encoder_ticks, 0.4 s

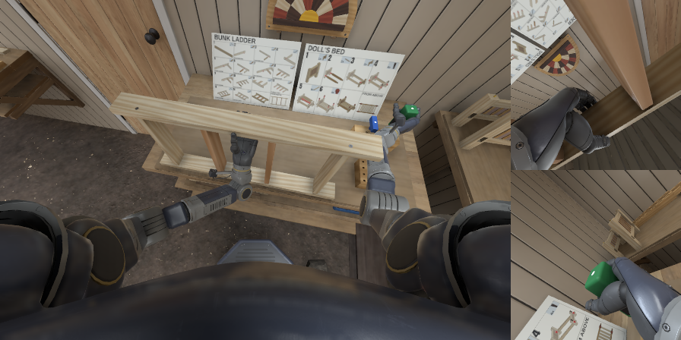R joints 37 39 -22 29 60 34 47, 656 -592 1024, 98 -21 1, -21 -98 4, 10, tips 12 20 127, 24 50 114, 4 39 106, -12 48 116, -45 74 97. L joints 27 24 -94 61 52 90 143, 450 51 1154, 0 2 100, -98 19 0, 63, tips 16 -8 124, 22 -86 125, 5 -86 125, -12 -86 122, -27 -80 109. Torso joints 727. Base. Head 0 63. Camera 98 -1 1568, 45 0 -89, 0 -100 0
2467,2494,1799,2381,2734,2433,2588,10,12,20,127,24,50,114,4,39,106,-12,48,116,-45,74,97,2350,2317,981,2744,2639,3070,3678,63,16,-8,124,22,-86,125,5,-86,125,-12,-86,122,-27,-80,109,727,0,0,2048,2048,2764

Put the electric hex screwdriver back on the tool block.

2468,2493,1799,2382,2734,2433,2588,81,16,-3,123,22,106,123,4,92,125,-12,94,121,-32,102,103,2355,2316,979,2751,2638,3065,3673,48,21,-71,97,20,-49,117,5,-66,121,-12,-78,121,-27,-81,109,728,0,0,2048,2049,2764
